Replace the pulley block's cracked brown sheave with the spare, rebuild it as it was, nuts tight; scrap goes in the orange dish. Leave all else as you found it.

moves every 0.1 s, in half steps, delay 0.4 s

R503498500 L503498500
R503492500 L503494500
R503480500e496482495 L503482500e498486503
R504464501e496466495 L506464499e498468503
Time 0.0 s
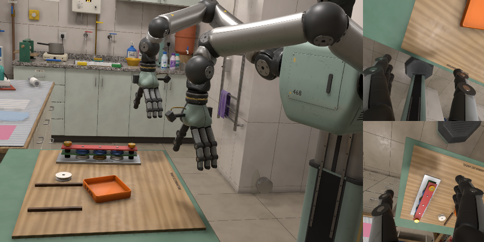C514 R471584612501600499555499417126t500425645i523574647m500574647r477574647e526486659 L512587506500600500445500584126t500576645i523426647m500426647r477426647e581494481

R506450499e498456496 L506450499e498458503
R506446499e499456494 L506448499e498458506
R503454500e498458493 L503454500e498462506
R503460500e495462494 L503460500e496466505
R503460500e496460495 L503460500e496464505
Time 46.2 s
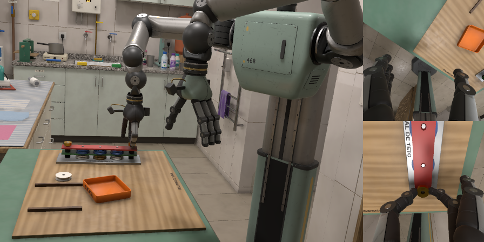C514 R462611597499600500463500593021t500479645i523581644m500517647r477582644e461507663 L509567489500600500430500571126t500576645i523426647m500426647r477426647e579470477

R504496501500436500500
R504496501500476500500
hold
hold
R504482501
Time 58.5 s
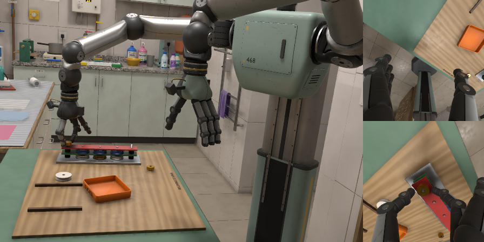C514 R407612586499600500542500591034t500473646i523603629m500525647r477603629e454509636 L509566489500600500430500571126t500576645i523426647m500426647r477426647e579470476

R504498501498616499500
R503498500500616500500
R504498498500616500500
R504496498499616502500e499508494
R503496500499616502500e496498489
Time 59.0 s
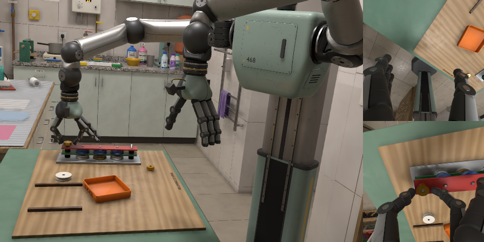C514 R407612585500600500600500505032t500474645i523602629m500524647r477603629e454512637 L509567489500600500430500571126t500576645i523426647m500426647r477426647e579470476

R503496500499616502500
R503496500497616500500e497500488
R502500501498616499500
R501498498500616500500e500500487
R504500501500616500500
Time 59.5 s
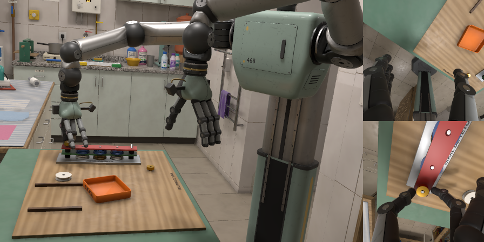C514 R407612586500600500551500414032t500474645i523602629m500524647r477603629e454515637 L509567489500600500430500571126t500576645i523426647m500426647r477426647e579470477

R502494501499616502500e499502494
R503496502499616502500e500496493
R503498502499618502500
R504498501497616500500
R503498502497616500500
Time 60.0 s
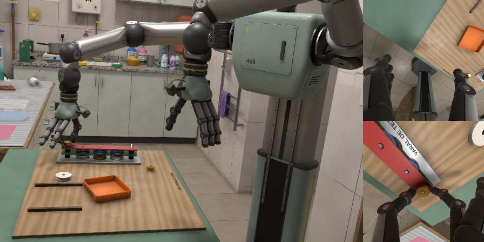C514 R406612585500600500448500415032t500474645i523602629m500524647r477603629e454515637 L509567489500600500430500571126t500576645i523426647m500426647r477426647e579471477

R504498501500608500500
R504498501500566500500
R504496498500524500500
hold
hold
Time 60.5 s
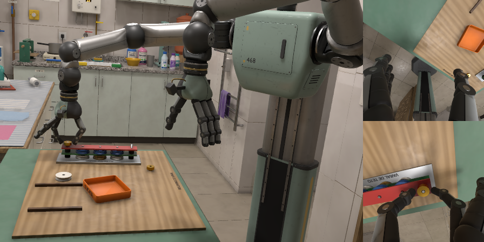C514 R406612586500600500400500507032t500474645i523602629m500524647r477603629e454517638 L509567489500600500430500571126t500576645i523426647m500426647r477426647e579470477

R503498502500496500500t500502500m500498500e499496492
R503498502500486500500t500505500m500494500e497492490
R503498500500446500500t500505500
R504496498500404500500t500505500m500494500
R504496498500386500500t500505500m500494500e495476486
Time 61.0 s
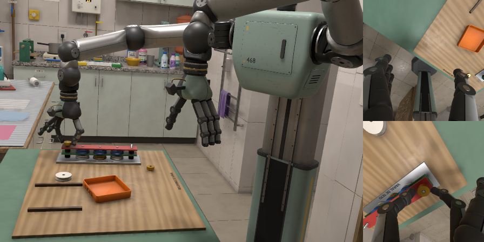C514 R406612586500600500407500536032t500474645i523602629m500524647r477603629e454518637 L509567489500600500430500571126t500576645i523426647m500426647r477426647e579470477

R504498501502382501500t500503499i500500501m500494498
R504496501502378501500t500506497i500498502m500488495r500497502
R504498501500380500500t500510496i500494505m500483493r500494505
R506498499501380498500i500494505m500483493r500493505e500486487
R506496499500380500500t500511496i500494505m500483493r500494505
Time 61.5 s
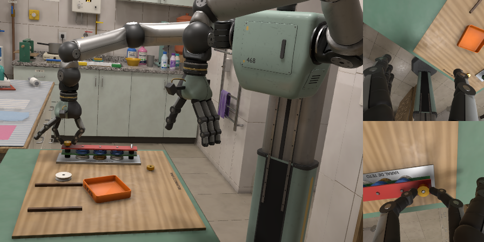C514 R406612585500600500403500477023t500478645i523602629m500519648r477603629e454515636 L509567489500600500430500571126t500576645i523426647m500426647r477426647e579470477

R506496499500380500500i500494505r500494505
R504496501502380501500i500494505r500493505
R504496501502380501500i500493505
R506496499503380500500i500493504r500494504
R506498499501380498500i500494504r500493504e496480479
